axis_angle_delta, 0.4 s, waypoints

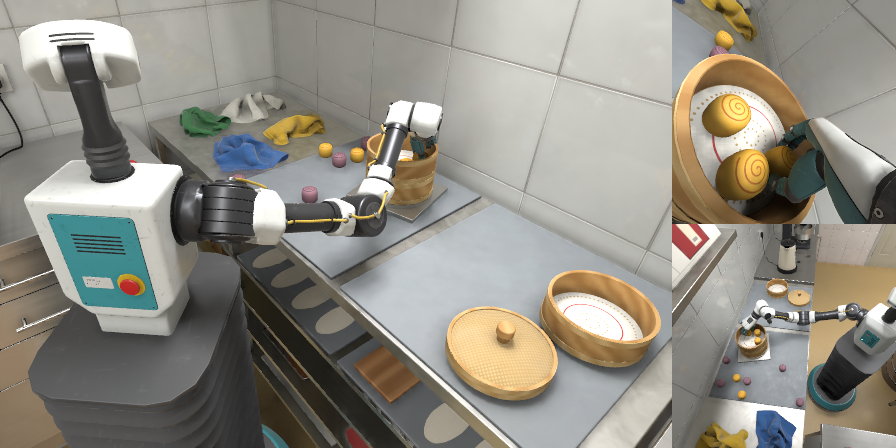R 584 -587 143, 16 -23 -96, 98 13 13, 37, tips 16 21 124, 24 73 125, 7 73 125, -10 41 59, -22 41 53. Base. Camera -637 -423 759, 81 6 -58, 8 -100 1

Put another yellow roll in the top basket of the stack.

position: 0.0 0.0 -0.2; rotation: -0.06 0.50 0.86 0.1; gripper: 4.5; thumb: 0.0 -0.5 0.0; index: 0.0 0.4 0.0; middle: 0.0 0.5 0.0; ring: 0.0 0.0 0.0; little: 0.0 -0.1 0.0
base: 0.0 0.0 0.0
